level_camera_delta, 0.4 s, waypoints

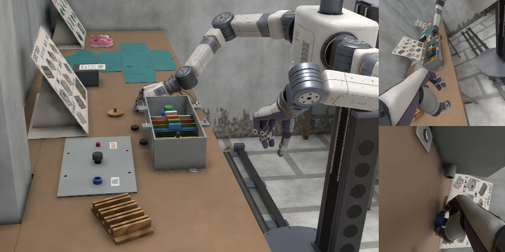R -177 738 1852, -66 59 47, -58 0 -81, 18, tips 14 24 124, 14 70 125, 7 45 63, -10 43 56, -22 42 51. L 221 532 1100, -1 100 0, 43 0 -90, 35, tips 15 -22 125, 24 -71 125, 6 -72 126, -10 -40 66, -21 -39 59. Base. Camera 752, 1 40 92, 100 -3 0

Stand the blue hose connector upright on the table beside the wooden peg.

R500500500500500500504t500496500i500503500m500500500r500500499l501500500 L500500500500500500501t500500500i500499500m500500500r500500500l500500500 B500500500
